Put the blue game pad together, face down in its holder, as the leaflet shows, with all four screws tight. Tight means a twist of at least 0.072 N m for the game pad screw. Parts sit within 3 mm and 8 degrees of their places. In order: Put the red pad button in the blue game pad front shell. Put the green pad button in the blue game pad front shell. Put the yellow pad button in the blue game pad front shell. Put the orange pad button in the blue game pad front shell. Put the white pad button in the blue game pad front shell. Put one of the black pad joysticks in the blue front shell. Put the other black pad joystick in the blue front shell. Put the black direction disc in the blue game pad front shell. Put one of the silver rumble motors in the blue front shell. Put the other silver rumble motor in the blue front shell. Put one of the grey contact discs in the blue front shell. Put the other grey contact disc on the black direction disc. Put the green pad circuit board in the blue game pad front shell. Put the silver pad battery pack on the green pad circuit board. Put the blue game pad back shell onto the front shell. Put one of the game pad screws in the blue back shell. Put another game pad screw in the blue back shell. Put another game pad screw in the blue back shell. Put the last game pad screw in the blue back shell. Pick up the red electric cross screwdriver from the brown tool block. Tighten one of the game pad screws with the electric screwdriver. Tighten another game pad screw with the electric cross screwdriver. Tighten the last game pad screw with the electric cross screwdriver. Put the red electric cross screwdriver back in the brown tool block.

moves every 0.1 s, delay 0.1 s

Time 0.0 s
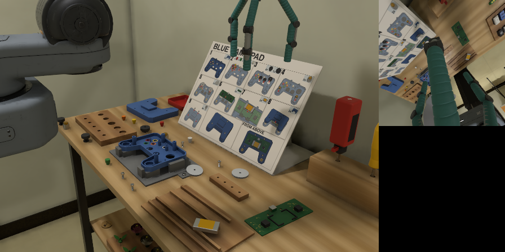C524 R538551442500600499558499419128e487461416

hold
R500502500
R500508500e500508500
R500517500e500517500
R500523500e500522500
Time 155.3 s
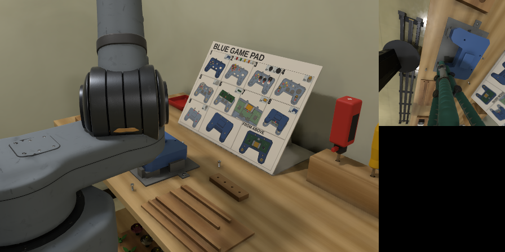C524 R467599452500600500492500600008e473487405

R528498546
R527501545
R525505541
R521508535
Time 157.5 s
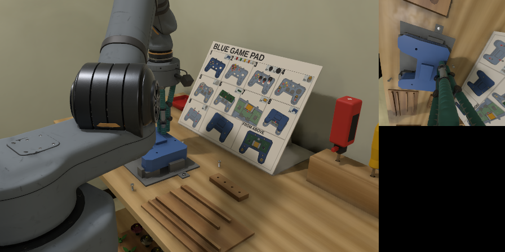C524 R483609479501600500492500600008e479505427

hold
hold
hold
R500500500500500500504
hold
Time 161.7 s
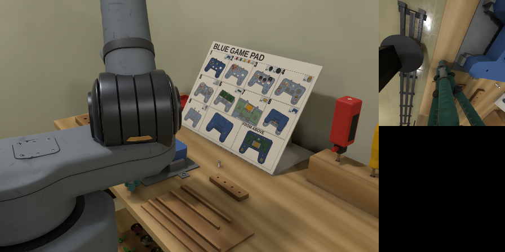C524 R467620428500600501493500600008e472492404

R500488500500500501497
R500474500
R504462505
R508458513
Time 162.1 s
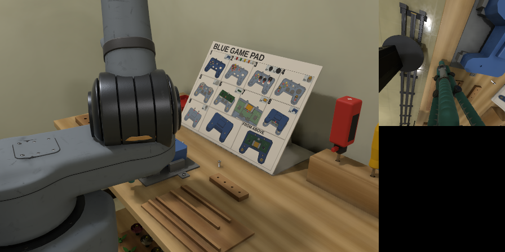C524 R468613428500600501493499600008e474488400

R516464526
R523475536499500499500
R527486542
R528494545
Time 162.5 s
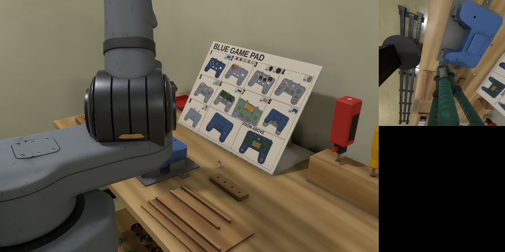C524 R475599440500600500493500600008e478484396

R528499546
R529502545
R527505542
R523508536
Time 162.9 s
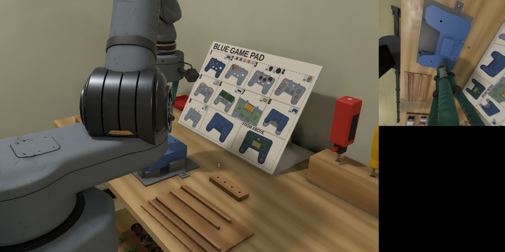C524 R487599459500600499493501600008e483491408

R514512522
R505515509
R501510502
hold
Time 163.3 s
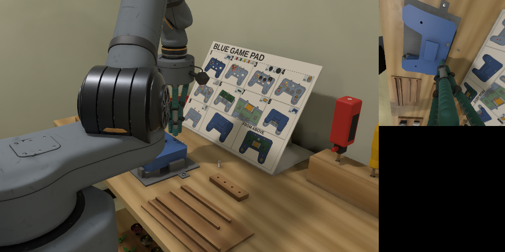C524 R492604467500600499493501600008e486498417

hold
R500500500
hold
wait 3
R500502500
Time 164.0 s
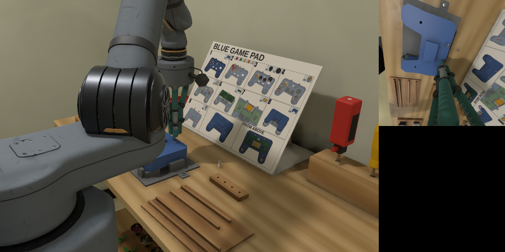C524 R492605467500600500493500600008e486498417

R500505500501499500500
R500507500
R500507500
R499508501
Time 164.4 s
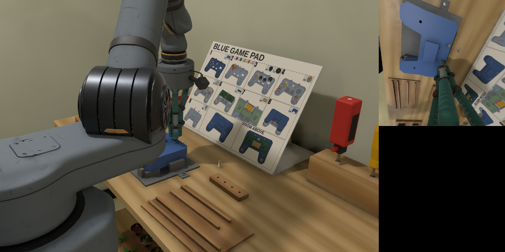C524 R492607467500600501492499600008e486499418

R499508500
R500508500
hold
R500506499499500500500
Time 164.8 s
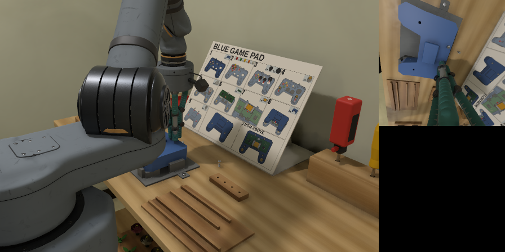C524 R492608467501600502492498600008e486499418

hold
R500505499
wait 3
R500501499
R500497499
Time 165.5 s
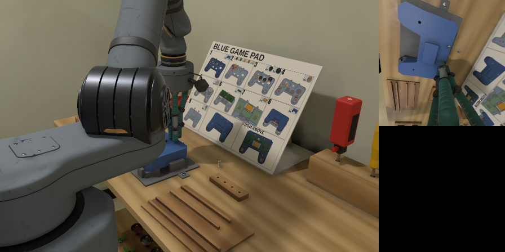C524 R492608467501600501492499600008e486499418

R500493499
R500491499
hold
hold
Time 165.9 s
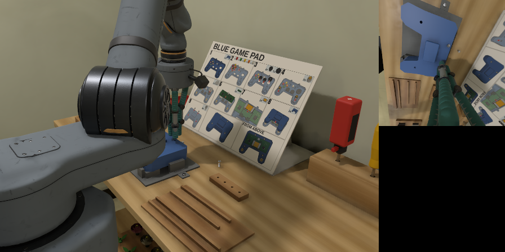C524 R492605467501600501492499600008e486498417

hold
hold
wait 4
R500502500499501500500
R500505500
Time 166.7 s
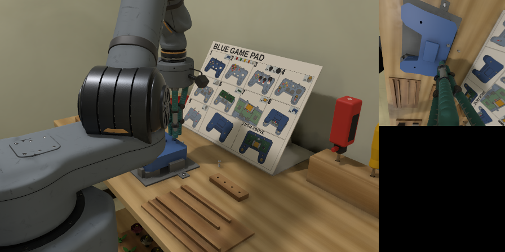C524 R492605467501600501492499600008e486498417

R500507501
R500508500
R500507500
R500505500
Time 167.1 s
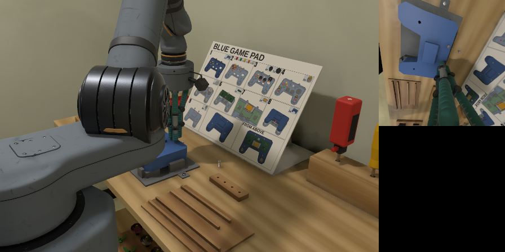C524 R492608467501600500493500600008e486499419

hold
hold
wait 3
R500500499
R500496499
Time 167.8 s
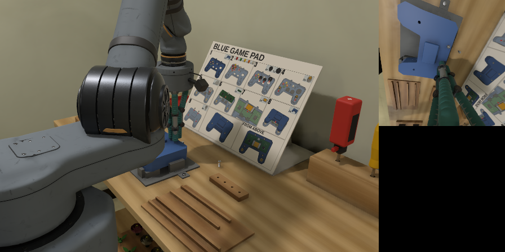C524 R492608467501600500493500600008e486500419

R500493500
R500492500
R500495500
hold
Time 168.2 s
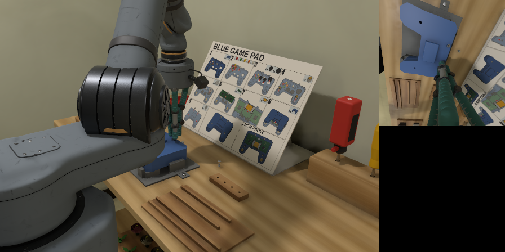C524 R492606467501600500493500600008e486498418

hold
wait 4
R500501499501500500500
R500502498
R500504499
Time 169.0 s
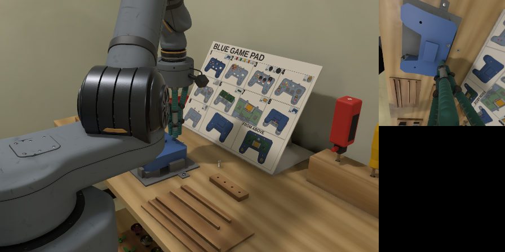C524 R492605467501600500493500600008e486498417

R500507500
R500508500
R500507500
R500505500
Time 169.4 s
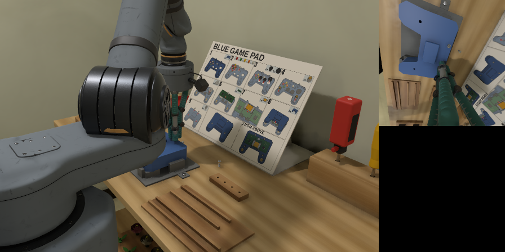C524 R492608467501600501493499600008e486499418

hold
hold
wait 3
R500501499
R500497499
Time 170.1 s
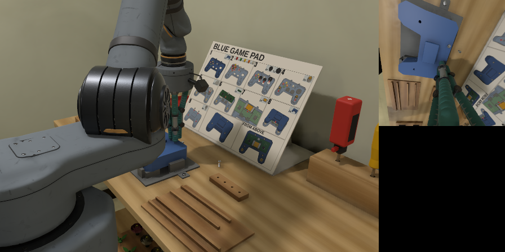C524 R492608467501600501493499600008e486499418

R500493499
R500491500
hold
hold
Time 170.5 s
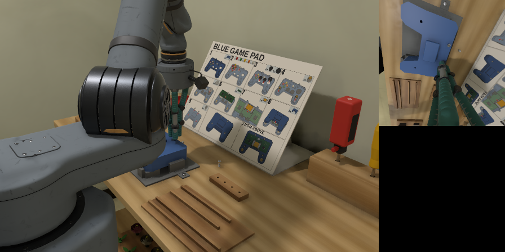C524 R492605466501600501493499600008e486498417

R501500500
hold
hold
hold
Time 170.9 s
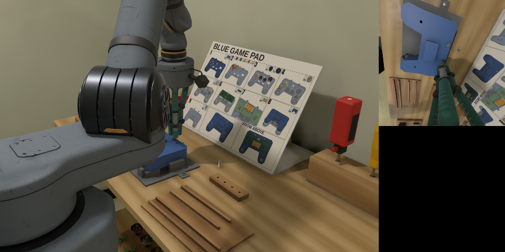C524 R492605466501600501493499600008e486498417

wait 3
R498501501
R498503501500501500500
R498505501
R499507501
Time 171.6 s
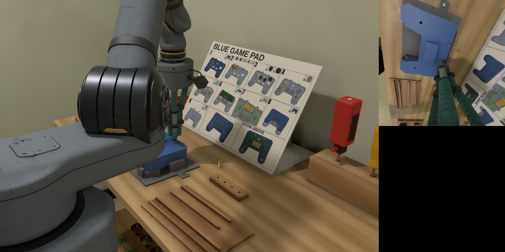C524 R492606467501600501494499600008e485498418

R500508501
R500508500
hold
hold
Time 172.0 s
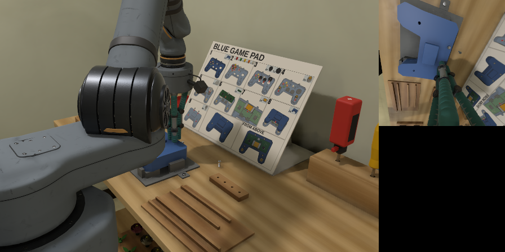C524 R492609467501600501493499600008e486499419

hold
R500500500
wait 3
R500500500500500500505
hold
hold
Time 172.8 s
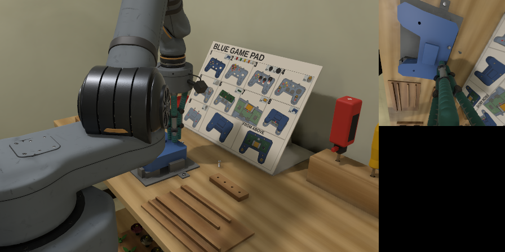C524 R492609467501600501493499600011e486499419

hold
hold
hold
R500492500
R501484502500500500525
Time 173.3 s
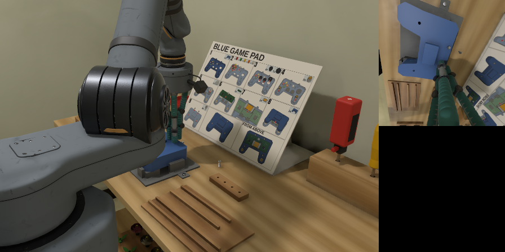C524 R492609467501600501493499600013e486499419

R504481513
R508484526499500501500
R511496535
R511509537
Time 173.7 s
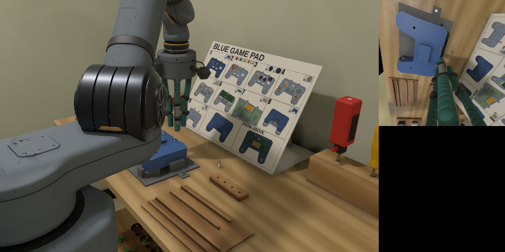C524 R494601474500600500494500600029e486499420

R508521527
R505527515
R503524506
R501517502
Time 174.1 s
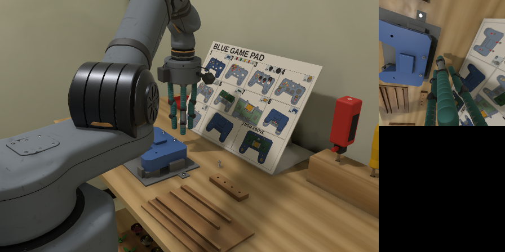C524 R497611484500600499494501600038e487512431

R499509500
R499503500
hold
hold
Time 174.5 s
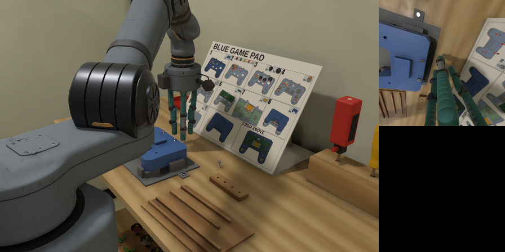C524 R497613484500600500494500600038e487513432

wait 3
R500507500500500500481
R500514500
R500516500
R500514499
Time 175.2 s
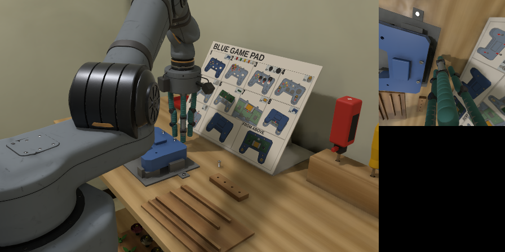C524 R497617484500600500494500600029e487515433

R500509500
R500504500500501500488
hold
R500500500500499500500
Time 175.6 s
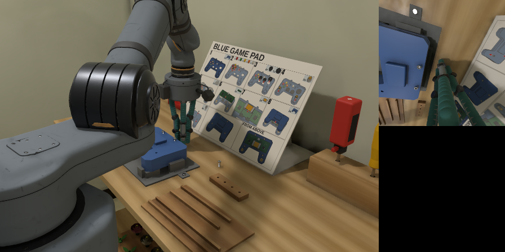C524 R497620484500600500494500600012e487517433

hold
hold
R500488500500500500497
R499474499
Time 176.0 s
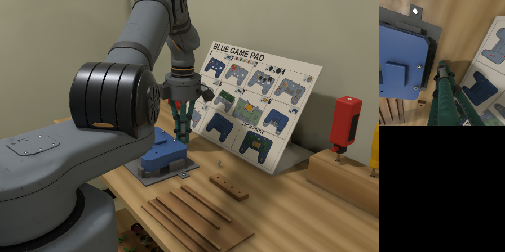C524 R497620484500600500493500600008e487517433

R494462497
R486457495
R471462492
R458474488
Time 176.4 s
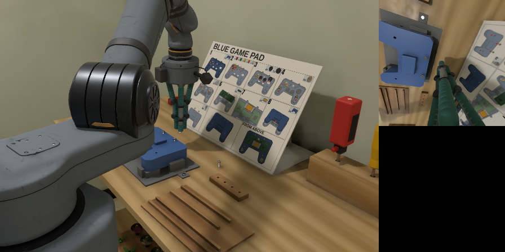C524 R493604483500600501493499600008e483505427

R450487486
R449497486
R451504486
R458508488
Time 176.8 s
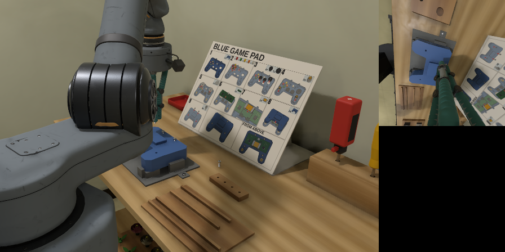C524 R475599478500600500493500600008e475499424

R475512493
R490515497
R498511499
R500504500
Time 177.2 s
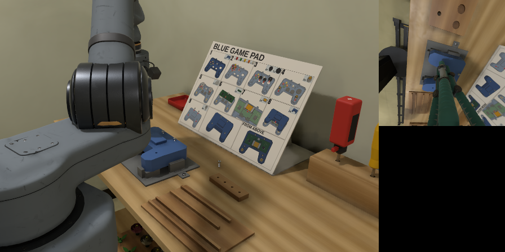C524 R463604474500600500493500600008e468499424

hold
hold
hold
hold
